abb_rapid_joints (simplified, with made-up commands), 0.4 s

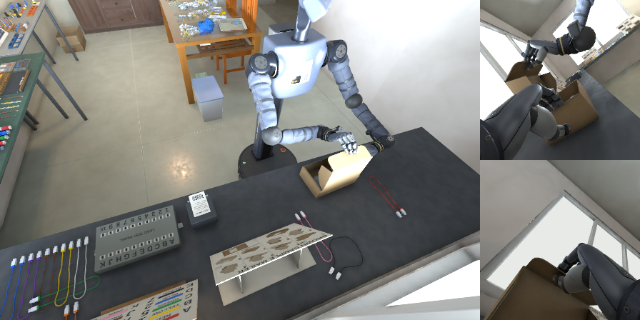R joints 56 10 -101 94 -60 -96 101, 556 55 247, 98 1 -20, 20 1 98, 0, tips 15 38 124, 17 50 125, 5 51 124, -13 51 122, -28 52 109. L joints 26 28 -19 63 113 -86 -97, 509 163 70, 3 -68 -73, 0 73 -68, 40, tips 15 -20 125, 21 -74 125, 4 -75 125, -12 -75 122, -28 -77 109. Torso joints 728. Base. Camera 929 -693 1012, -55 25 -80, 39 92 2
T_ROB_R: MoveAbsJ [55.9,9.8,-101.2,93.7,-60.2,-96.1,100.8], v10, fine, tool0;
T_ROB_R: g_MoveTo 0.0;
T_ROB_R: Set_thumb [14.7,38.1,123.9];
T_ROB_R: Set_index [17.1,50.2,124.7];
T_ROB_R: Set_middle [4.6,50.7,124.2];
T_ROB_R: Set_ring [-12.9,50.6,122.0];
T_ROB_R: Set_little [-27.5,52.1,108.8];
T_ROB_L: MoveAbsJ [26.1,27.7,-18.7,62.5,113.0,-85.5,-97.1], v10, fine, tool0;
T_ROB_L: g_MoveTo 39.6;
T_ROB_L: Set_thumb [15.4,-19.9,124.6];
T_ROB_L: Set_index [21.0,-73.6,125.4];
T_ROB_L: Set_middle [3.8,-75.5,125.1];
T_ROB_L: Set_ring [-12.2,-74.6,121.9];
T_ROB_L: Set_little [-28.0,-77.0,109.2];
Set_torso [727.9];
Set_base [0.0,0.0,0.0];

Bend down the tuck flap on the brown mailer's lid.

T_ROB_R: MoveAbsJ [52.7,4.6,-104.3,72.1,-70.4,-96.2,115.7], v300, fine, tool0;
T_ROB_R: g_MoveTo 0.1;
T_ROB_R: Set_thumb [15.4,59.0,115.0];
T_ROB_R: Set_index [20.1,39.1,119.7];
T_ROB_R: Set_middle [5.0,44.9,121.2];
T_ROB_R: Set_ring [-12.4,45.9,119.7];
T_ROB_R: Set_little [-27.0,52.0,108.5];
T_ROB_L: MoveAbsJ [26.7,27.1,-20.5,60.0,110.2,-84.6,-97.0], v40, fine, tool0;
T_ROB_L: g_MoveTo 24.6;
T_ROB_L: Set_thumb [15.5,-19.9,124.6];
T_ROB_L: Set_index [21.6,-67.8,124.6];
T_ROB_L: Set_middle [4.6,-49.3,118.0];
T_ROB_L: Set_little [-27.9,-77.1,109.2];
Set_torso [726.3];
